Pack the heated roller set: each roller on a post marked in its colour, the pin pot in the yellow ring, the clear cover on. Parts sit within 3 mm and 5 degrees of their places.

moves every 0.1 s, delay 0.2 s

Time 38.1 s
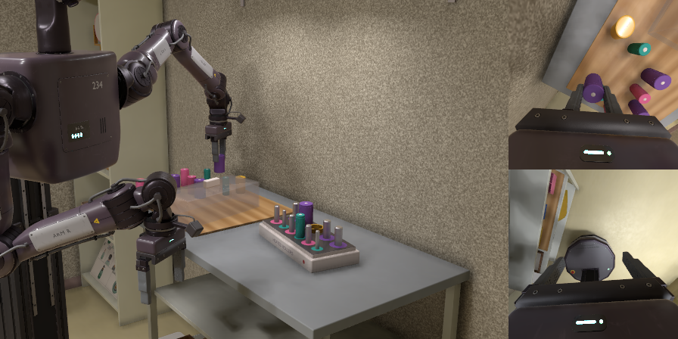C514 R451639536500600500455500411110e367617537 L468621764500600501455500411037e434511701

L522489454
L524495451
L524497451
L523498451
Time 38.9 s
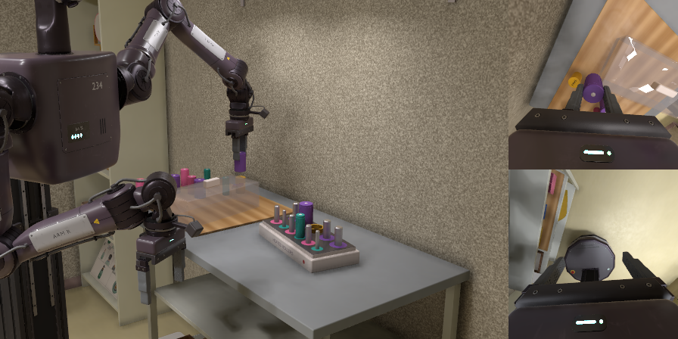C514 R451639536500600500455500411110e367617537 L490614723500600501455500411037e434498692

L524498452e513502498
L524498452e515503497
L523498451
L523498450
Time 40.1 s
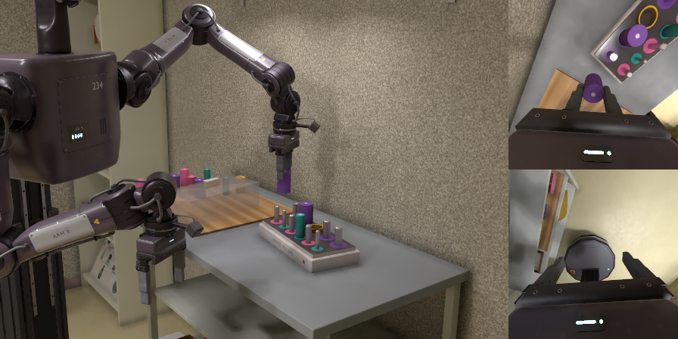C514 R451639536500600500455500411110e367617537 L523613660499600501456500410037e461506683

L509498478
L503498490
hold
hold
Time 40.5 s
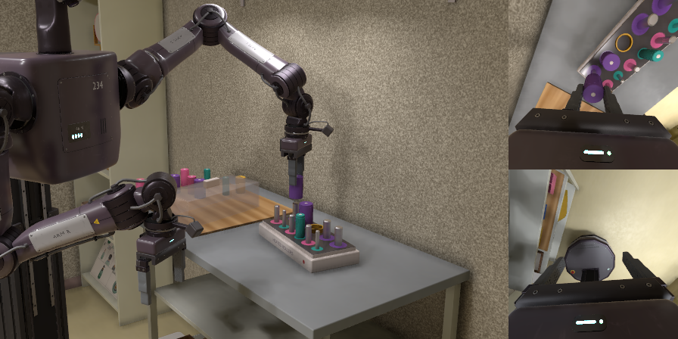C514 R451639536500600500455500411110e367617537 L528613649500600500455500410037e467506676

hold
hold
hold
hold
hold
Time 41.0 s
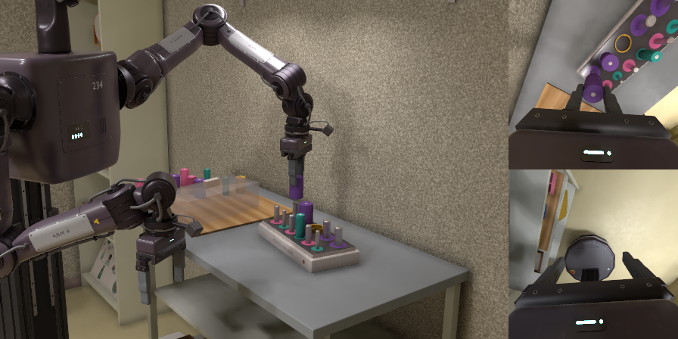C514 R451639536500600500455500411110e367617537 L528613649500600500455500411037e467506677

hold
L498503500
L498508500
L499511500
L499512500
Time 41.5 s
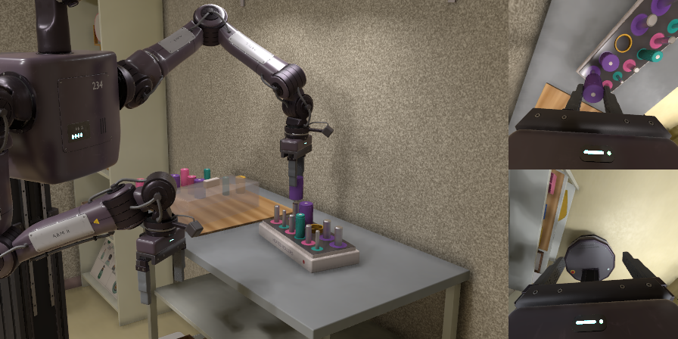C514 R451639536500600500455500411110e367617537 L528614649500600500455500411037e468506677

L499515500
L498519500
L498519500
L499517500
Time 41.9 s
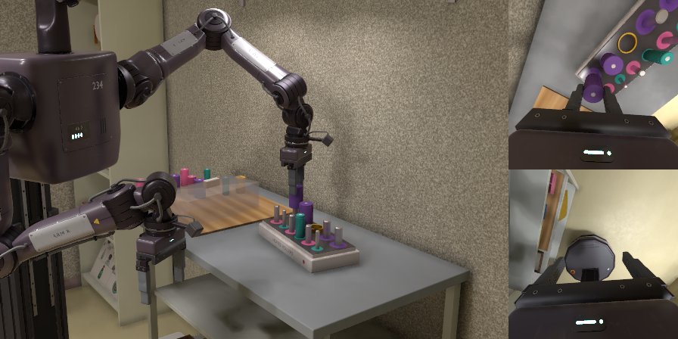C514 R451639536500600500455500411110e367617537 L528622649500600500455500410037e470510676

L499513499
L498508499
hold
L498500500
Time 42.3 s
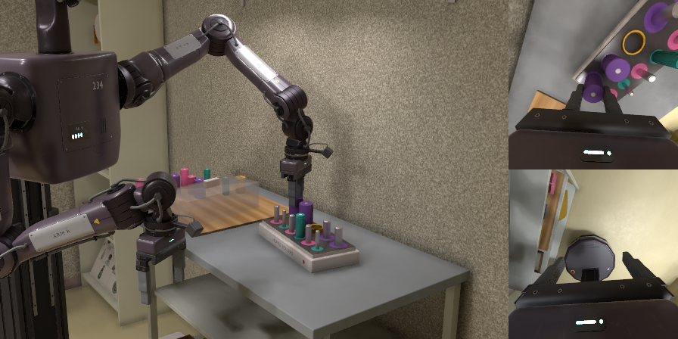C514 R451639536500600500455500411110e367617537 L528628649500600500455500411037e472513675

hold
hold
L499500500500500500510
L498500500500500500509
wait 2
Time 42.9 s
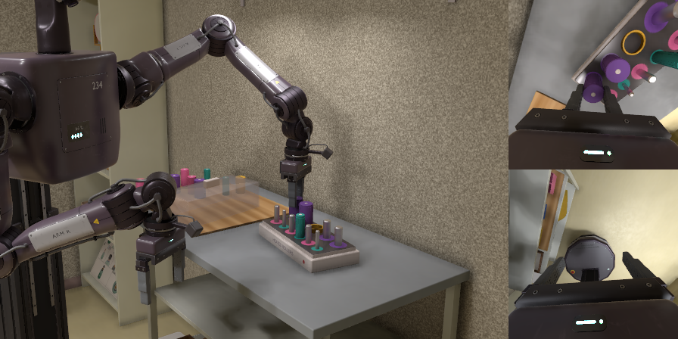C514 R451639536500600500455500411110e367617537 L528628649500600500455500411037e473513675

L499499500
hold
L499494500
L498487500
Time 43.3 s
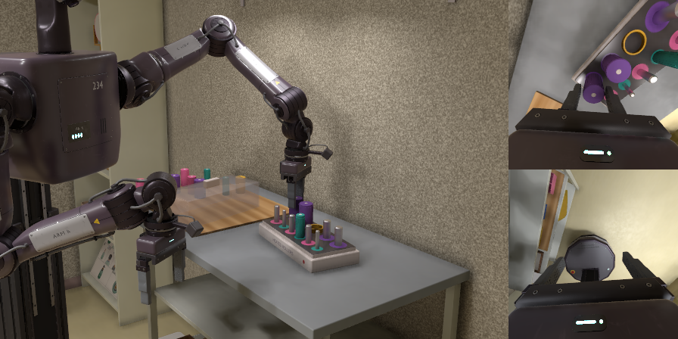C514 R451639536500600500455500411110e367617537 L528629649500600500455500411046e473513675

L496478502
L493469508
L487468520500500500491e478486514
L479478534e472490522
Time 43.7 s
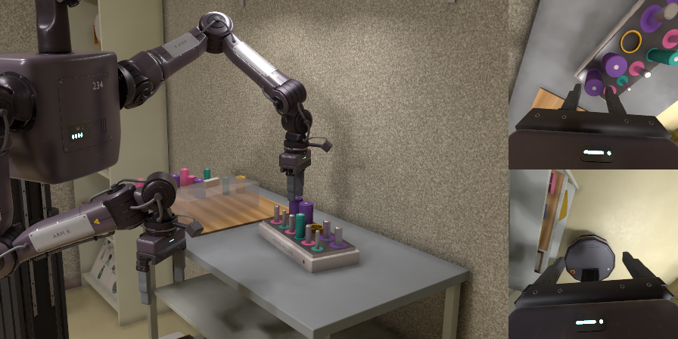C514 R451639536500600500455500411110e367617537 L527620651500600500455500411046e468509678

L473490543e469497526
L471500546e470498523
L470504545e471495517
L470505545e473491511
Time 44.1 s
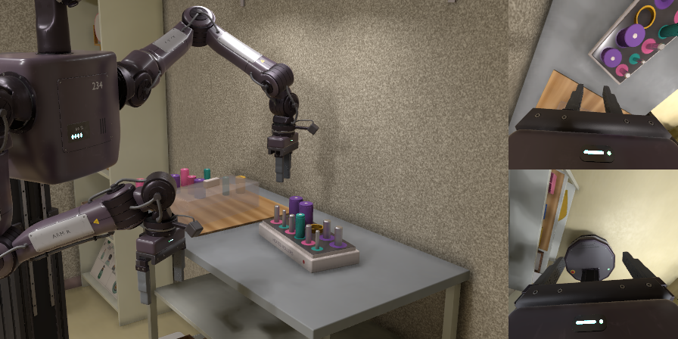C514 R451639536500600500455500411110e367617537 L516615668500600499455499411037e454507689

L470505546e476489506
L470504546
L470505546
L470505546
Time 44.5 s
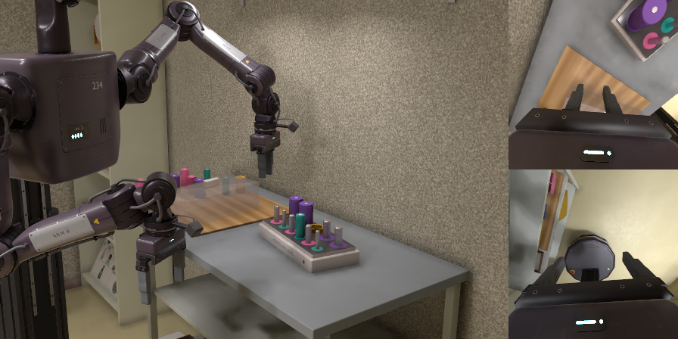C514 R451639536500600500455500411110e367617537 L504617688500600500455500411037e442502692

L471505546
L471505546
L471505545
L470505546
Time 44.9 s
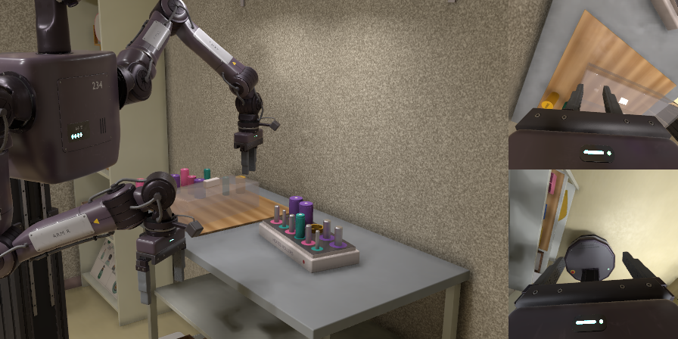C514 R451639536500600500455500411110e367617537 L491620709500600500455499411037e435499693

L471505546
L471505545e499504503
L471505545e500506504
L471505545e500510506
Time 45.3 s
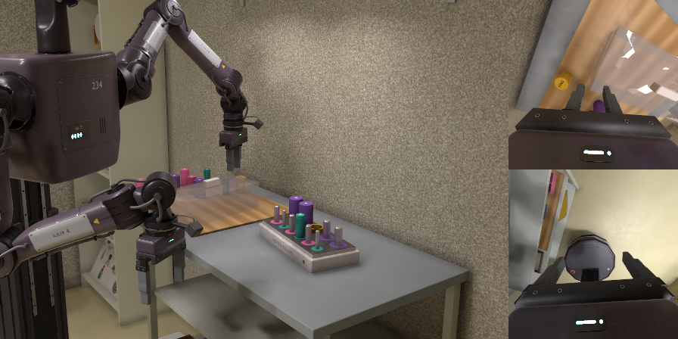C514 R451639536500600500455500411110e367617537 L479623729500600500455500411037e432500695

L471505545
L470505546
L471505544
L473506542
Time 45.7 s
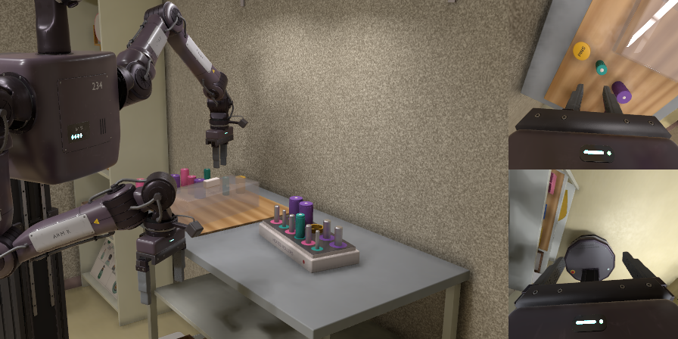C514 R451639536500600500455500411110e367617537 L466626749500600500455499411037e432505698

L478506534
L485505522
L491503512
hold
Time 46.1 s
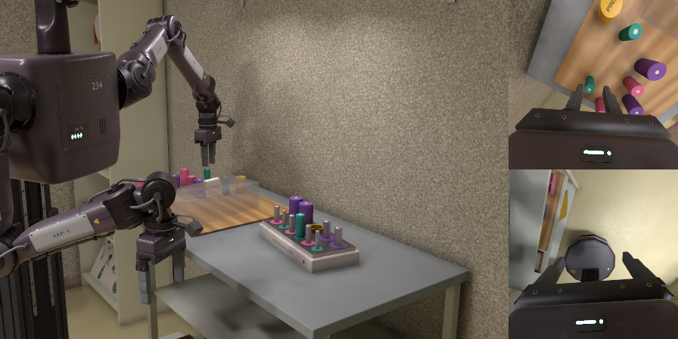C514 R451639536500600500455500411110e367617537 L457629764500600499455499411037e432513702

hold
hold
hold
L499508500
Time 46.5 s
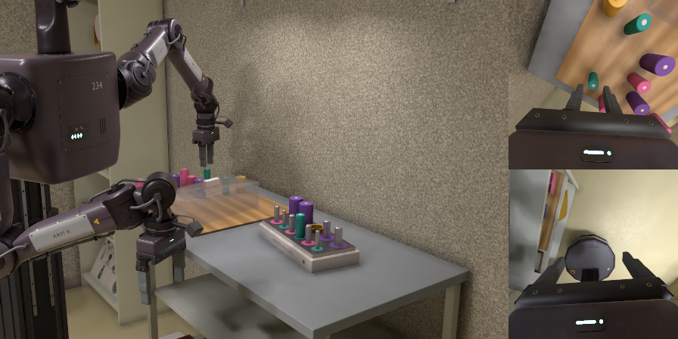C514 R451639536500600500455500411110e367617537 L456629765500600500455500411037e432514702

L499517499500500500489
L499520499
L499516500
L499509499
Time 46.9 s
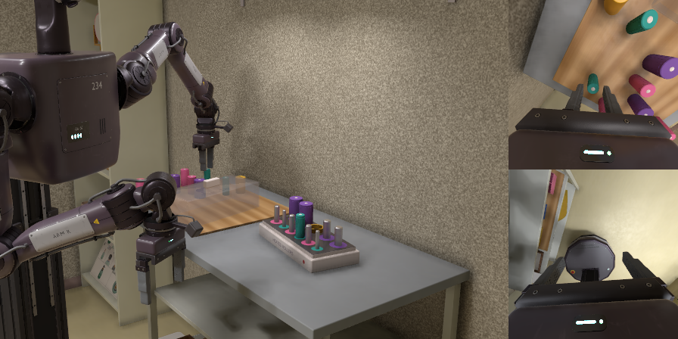C514 R451639536500600500455500411110e367617537 L456635765499600500455500411035e433518704

hold
hold
L499499499500500499487
hold
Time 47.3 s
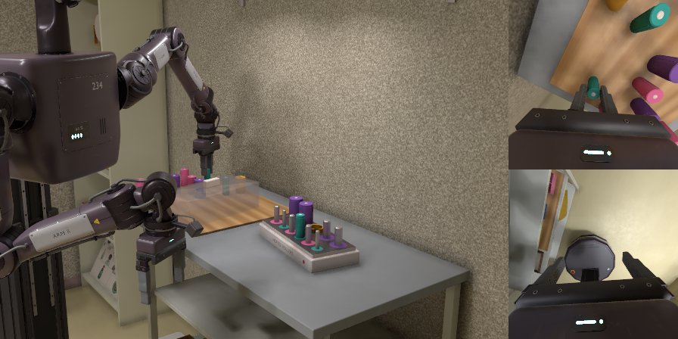C514 R451639536500600500455500411110e367617537 L456637765500600500455500411026e433520704

hold
hold
L499498500
L499492500
L498482499
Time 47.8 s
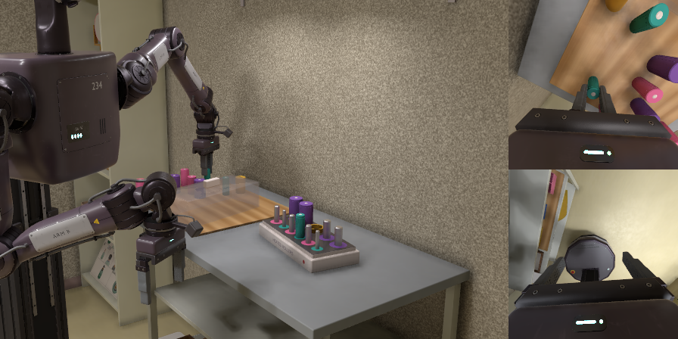C514 R451639536500600500455500411110e367617537 L456637765500600500455500411022e433520704

L498467498
L501456495
L507457482
L513466469
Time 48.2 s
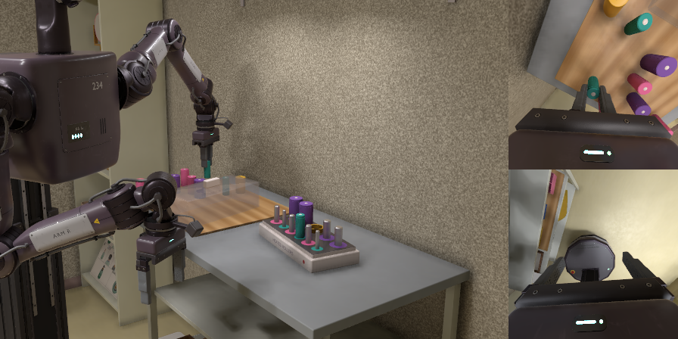C514 R451639536500600500455500411110e367617537 L457625765500600500455500411022e430510701

L518479458
L521490453
L522496450e503483487
L522498450500500500500
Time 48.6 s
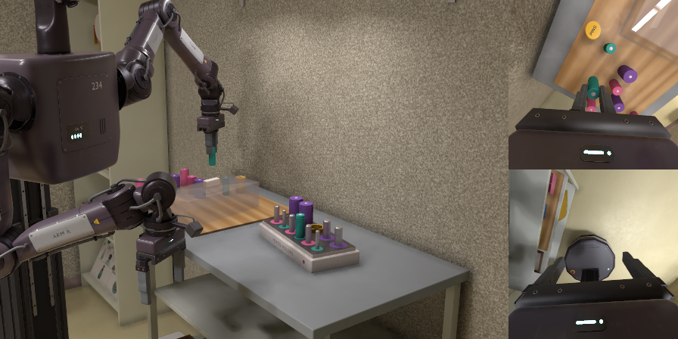C514 R451639536500600500455500411110e367617537 L464615748500600500455500411022e428497693

L522498450
L522498450
L522498450
L522499449
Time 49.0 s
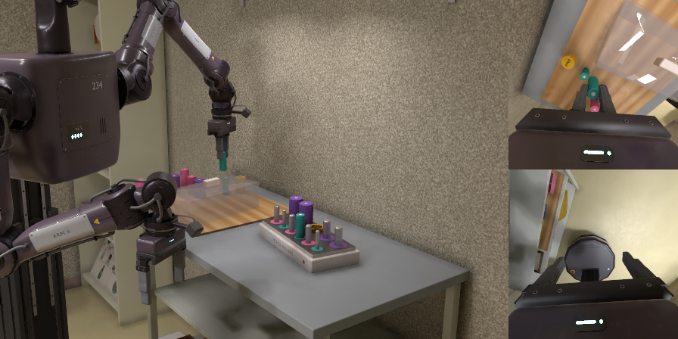C514 R451639536500600500455500411110e367617537 L475614726500600501455501411022e429492689

L522499450
L522498450
L522498450e513502498
L522498449
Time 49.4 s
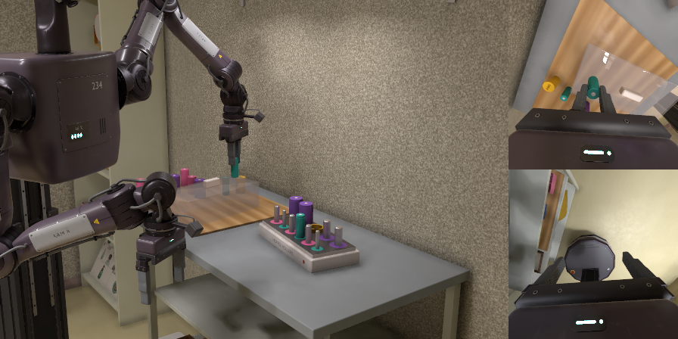C514 R451639536500600500455500411110e367617537 L485614704500600500455500411022e431491687

L522498450
L522498450
L522499450
L522499450e528511497
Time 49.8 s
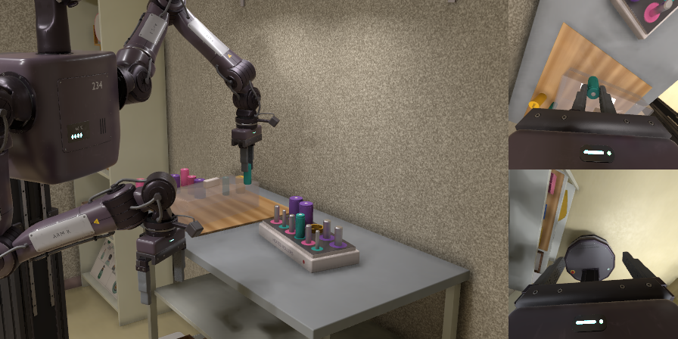C514 R451639536500600500455500411110e367617537 L496613682500600500455500411022e438493687

L522498449e530511494
L522498449e532513491
L522498449e534512486
L523497450e534508480
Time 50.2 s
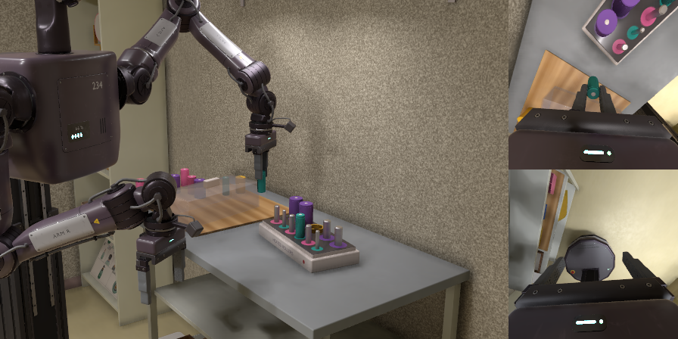C514 R451639536500600500455500411110e367617537 L506613660500600501455500411022e450498685

L522497451e533504474
L520498454e529502471
L513498465
L507498478
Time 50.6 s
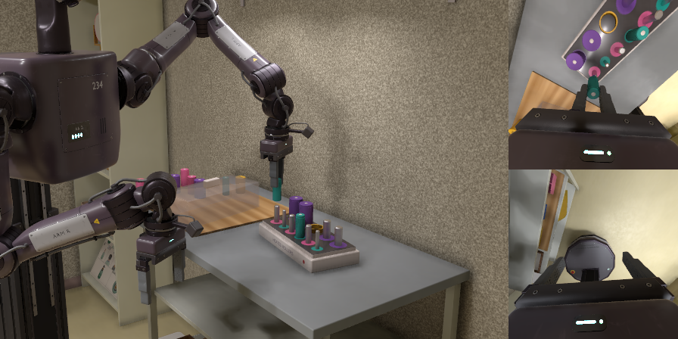C514 R451639536500600500455500411110e367617537 L516613639500600501456501410022e464500674

L503498490
hold
hold
hold
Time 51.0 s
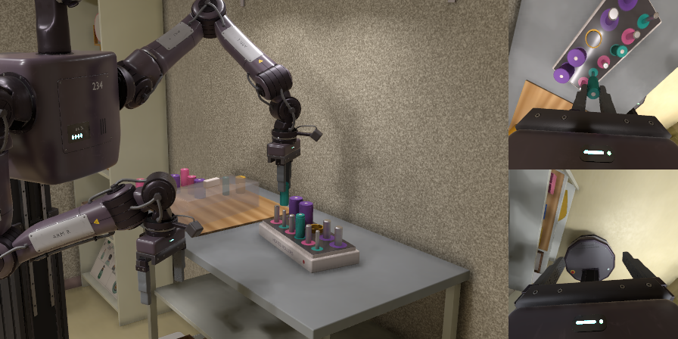C514 R451639536500600500455500411110e367617537 L519612633500600500455500411022e467500671

L499503499
L499508500
L499511500
L499513500
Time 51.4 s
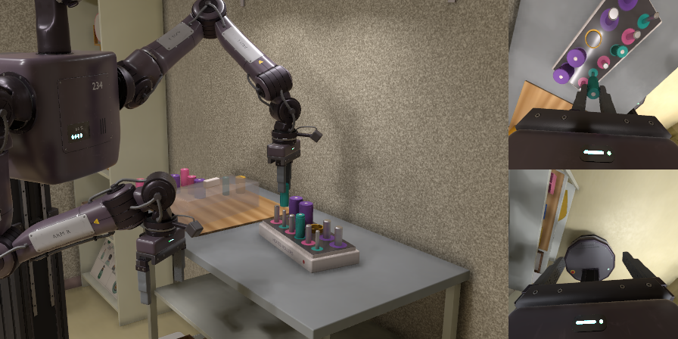C514 R451639536500600500455500411110e367617537 L519614633500600500455500411022e468501670

L499516500
L499519500
L499520499
L499518499
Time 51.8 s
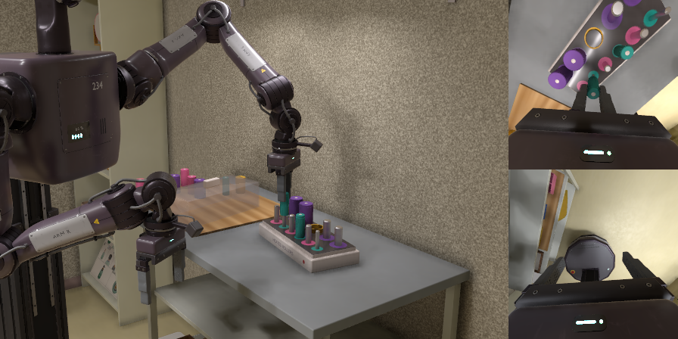C514 R451639536500600500455500411110e367617537 L519622633500600500455500411022e472505669

L498513500
L498507500
L499502500
L499501500
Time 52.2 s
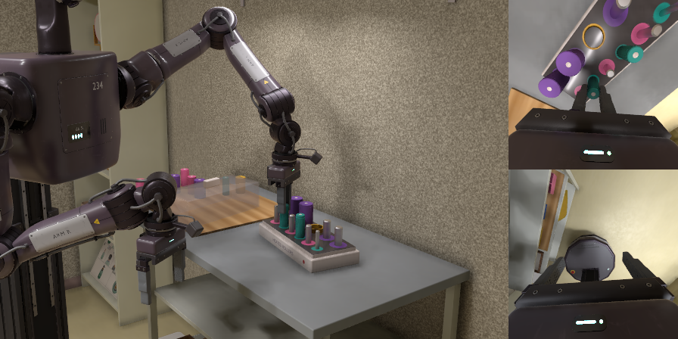C514 R451639536500600500455500411110e367617537 L519628633500600500455500411022e474508669

hold
hold
L499499500
hold
hold
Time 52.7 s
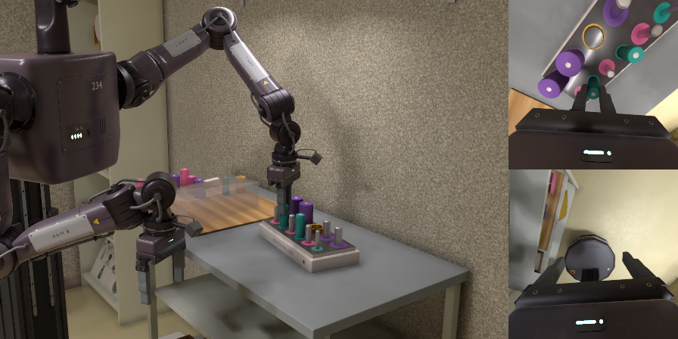C514 R451639536500600500455500411110e367617537 L519628633500600500455500411022e474508668

hold
L499499500500500500510
L499499500500500500509
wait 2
L498497499
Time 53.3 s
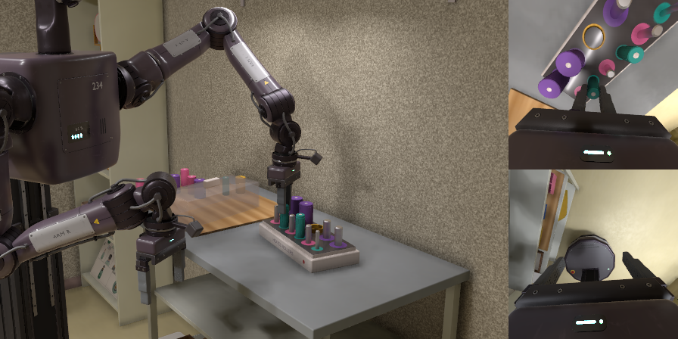C514 R451639536500600500455500411110e367617537 L519628633500600500455500411032e474508669

L498493499
L498485500
L499474500
L498470500
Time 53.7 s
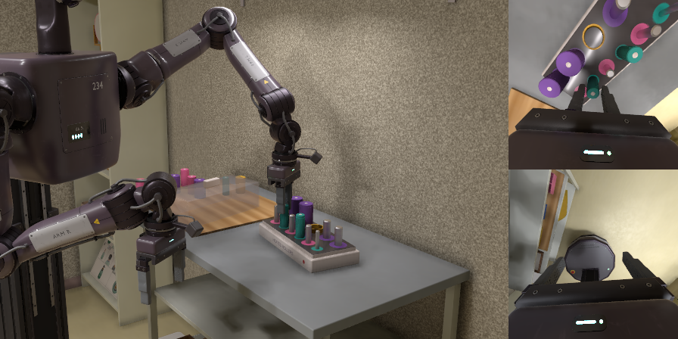C514 R451639536500600500455500411110e367617537 L519626633500600500455500411031e473506669

L498476500
L499485500
hold
L499498499
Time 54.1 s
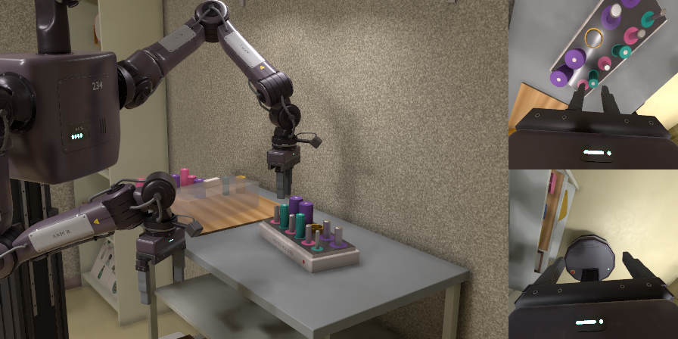C514 R451639536500600500455500411110e367617537 L519616633500600500455500411031e469502671

hold
hold
B501499503
B504494515
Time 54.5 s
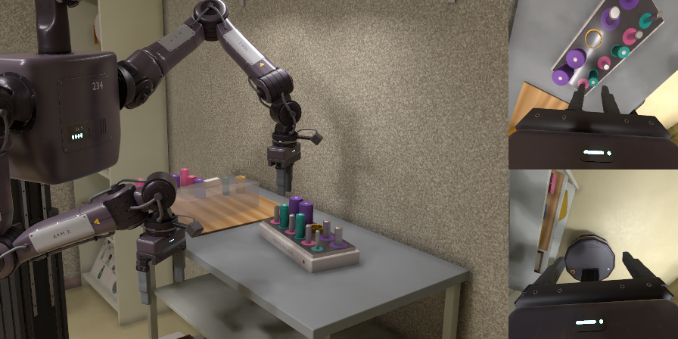C514 R451639536500600500455500411110e367617537 L519615633500600500455500411031e469502671

B510486533
B515479549
B518475557
B519474559
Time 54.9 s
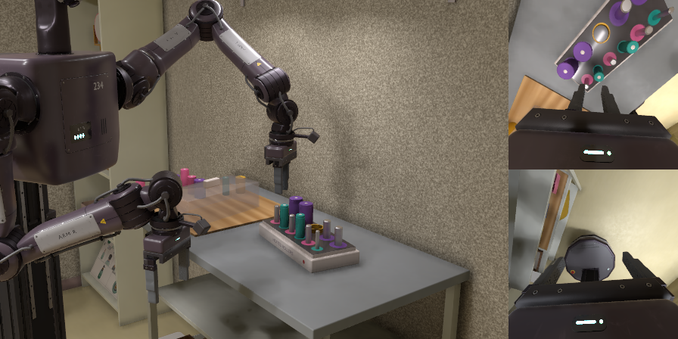C514 R457639537500600500464500407110e373617530 L515615640500600500464500407031e462502672

B517477554
B513482542
B507490524
hold
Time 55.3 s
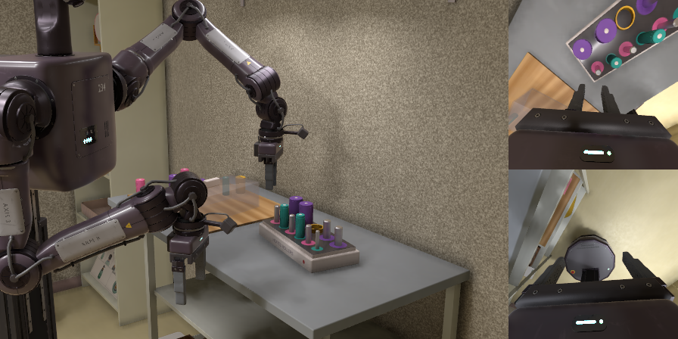C514 R467639537500600500479500402110e385617518 L509615648500600500479500402031e451502673

hold
hold
hold
hold
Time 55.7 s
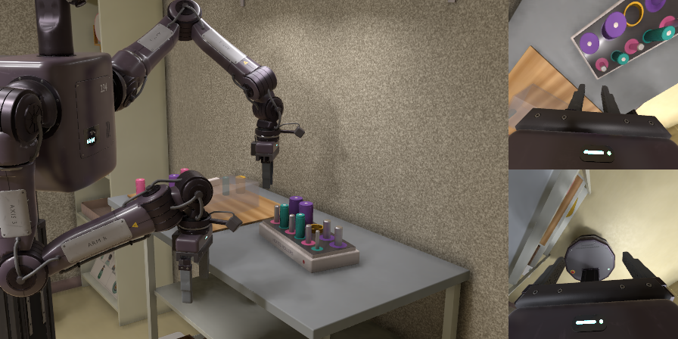C514 R468639539500600500480500402110e386617517 L508615650500600500480500402031e449502674

L495499505500500500513
L489500514
L481500527
L474500538
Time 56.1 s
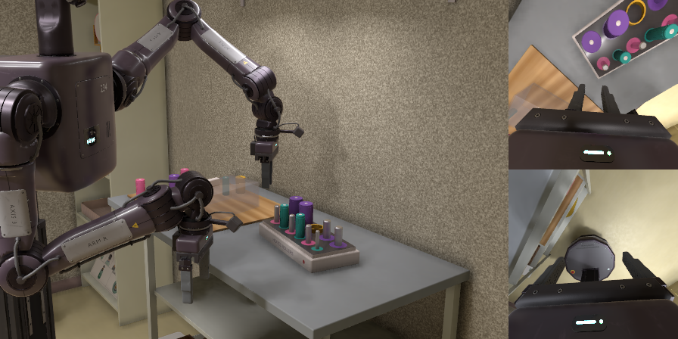C514 R468639538500600500480500402110e386617517 L506615653500600500480500402031e447502676

L469501543501501500500e468501519
L466501542e467497514
L464501541500501500500e467493509
L462501541e469490503
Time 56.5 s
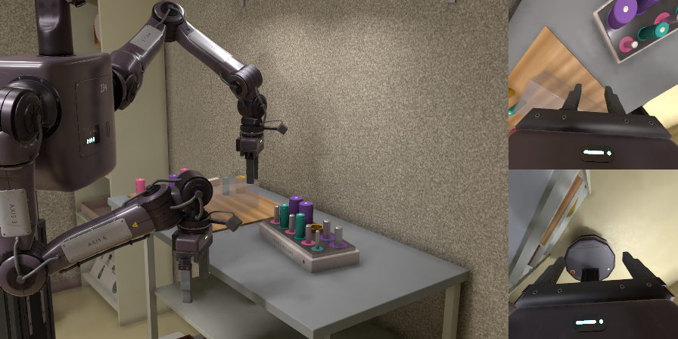C514 R468639538500600500480500402110e386617517 L494616670500600500479500402044e433503684

L461501540e472488499
L460501539e475487496
L458502538e477487494
L457502536501501500500
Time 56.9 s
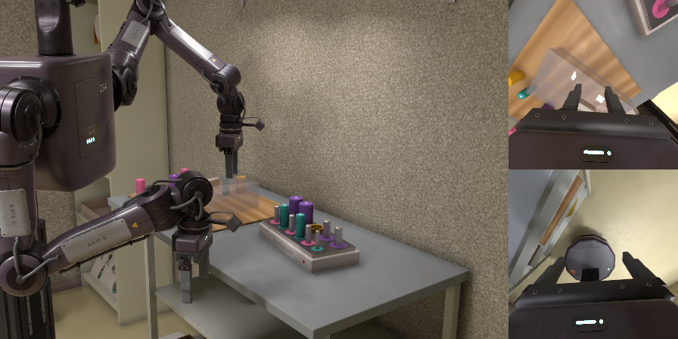C514 R468639538500600500480500402110e386617518 L477617688500600499478499402044e419497684

L456501535
L455501534
L454501532
L454501530
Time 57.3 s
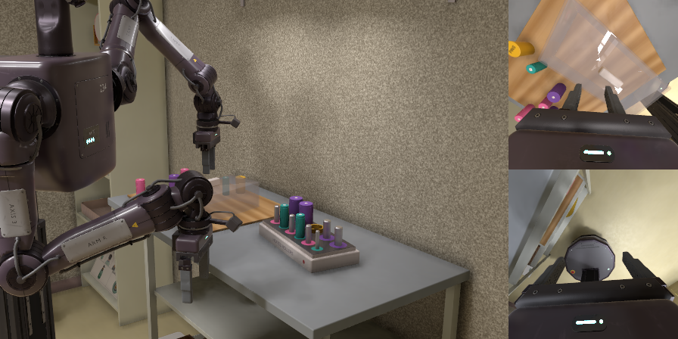C514 R468639538500600500480500402110e386617518 L458618704500600500478500403044e409493681

L453501528500501500500
L451501527e492496496
L450501525
L449501523
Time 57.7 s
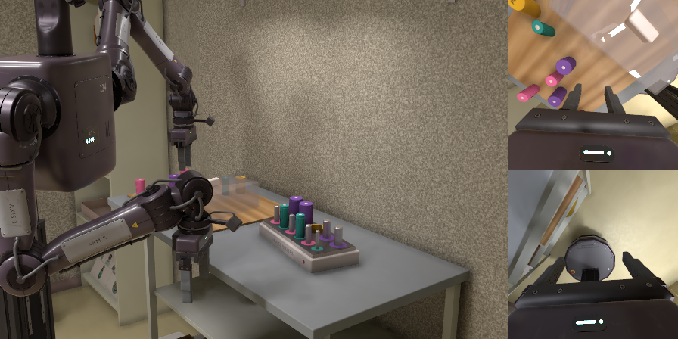C514 R468639538500600500480500402110e386617518 L438619717501600500477500403044e403490679

L449502521
L449505520500501501500
L453511518
L460518514
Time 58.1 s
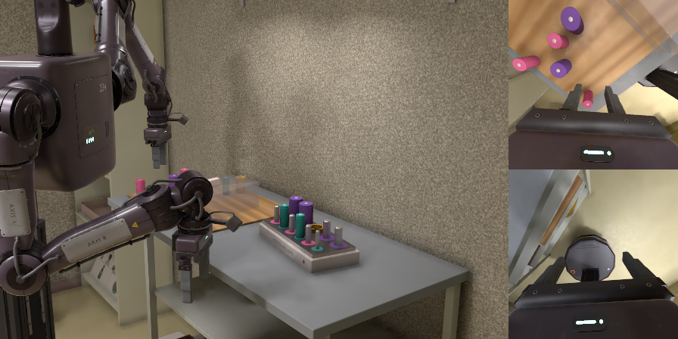C514 R468639538500600500480500402110e386617518 L416620727500600500476500403044e399491678

L474519508
L488516503
L496508500
hold
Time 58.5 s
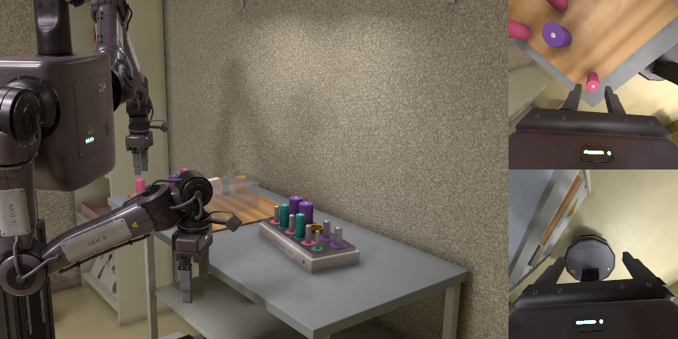C514 R468639538500600500480500402110e386617518 L404628731500600499475499403044e397497683

L499499499
hold
hold
hold
hold
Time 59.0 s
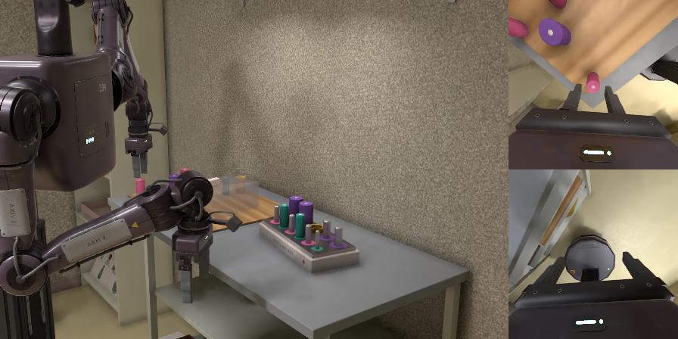C514 R468639538500600500480500402110e386617518 L404629731500600500476500403044e397497683

hold
L499500499
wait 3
L498508499
L496516500500501499489
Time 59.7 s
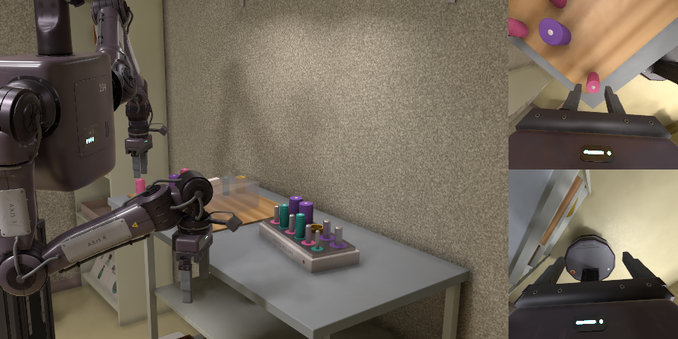C514 R468639538500600500480500402110e386617518 L404629731500600500476500403044e397497683

L497519500
L499516500
L499509499
hold
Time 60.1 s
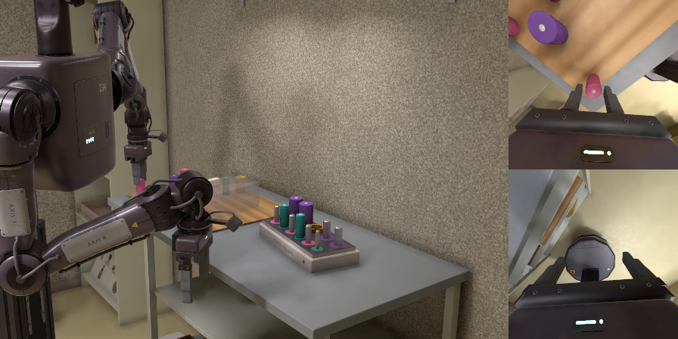C514 R468639538500600500480500402110e386617518 L403637731500600500475500403033e397503687

hold
L499499499500499500487
hold
hold
